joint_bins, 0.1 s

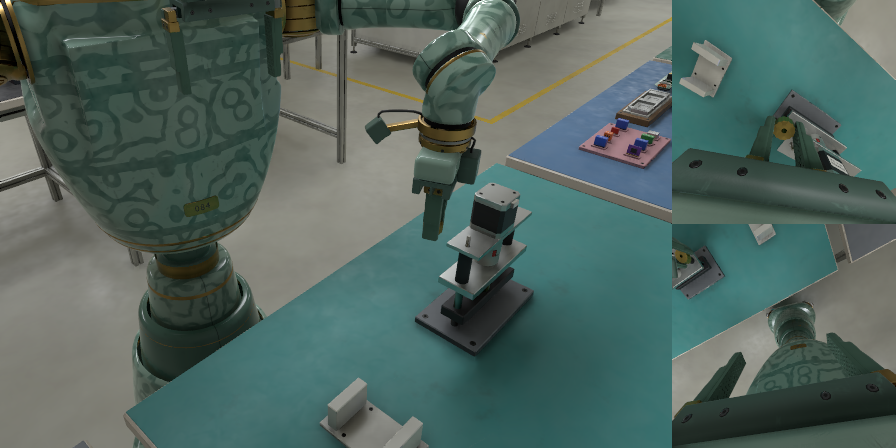R joints 127 9 -82 110 -93 111 -113, 284 23 391, 0 0 -100, 0 -100 0, 110. L joints 100 46 -96 104 125 -104 127, 473 214 203, 0 -1 -100, -59 81 0, 25. Torso joints 356. Base. Camera 913 -229 608, -70 45 -55, 54 84 0

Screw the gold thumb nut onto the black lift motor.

128 128 128 128 128 128 128 255 133 131 124 123 130 128 146 35 128 128 128 128
